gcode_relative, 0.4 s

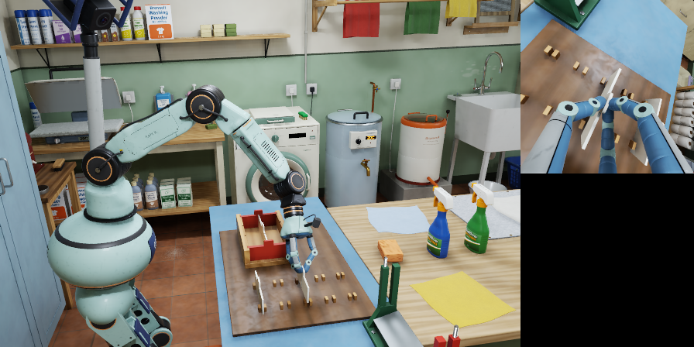R 503 -357 92, -7 -62 -78, -100 9 1, 1, tips 0 -10 146, 6 5 145, -6 5 145. Base. Camera 151 -1335 787, 22 91 -36, 97 -25 -3

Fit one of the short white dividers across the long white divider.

G91 G1 X-4.0 Y34.2 Z65.8 A0.3 B0.1 C13.8 S6.4
M100 (index) 1.1 -1.3 0.0
M100 (middle) -1.0 -1.3 0.0
